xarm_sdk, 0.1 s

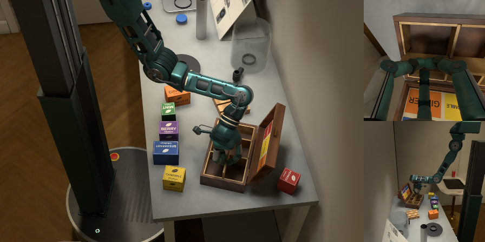R 436 -193 888, 4 -15 -99, 61 78 -10, 2, tips 0 -7 149, 6 4 148, -11 6 152. Base. Camera 407 -1086 2253, -7 60 -79, 99 11 -1
arm.set_servo_cartesian([435.8, -193.1, 887.5, -174.4, 7.3, 142.7])
arm.set_gripper_position(10)
arm.move_thumb(0.0, -7.3, 148.8)
arm.move_index(6.3, 3.6, 148.4)
arm.move_middle(-11.2, 6.5, 151.7)
base.move(0.0, 0.0, 0.0)

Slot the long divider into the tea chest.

arm.set_servo_cartesian([435.8, -193.1, 882.5, -174.5, 7.3, 142.7])
arm.set_gripper_position(0)
arm.move_thumb(0.0, -1.3, 146.1)
arm.move_index(-2.7, -1.5, 141.9)
arm.move_middle(4.5, -2.3, 141.4)
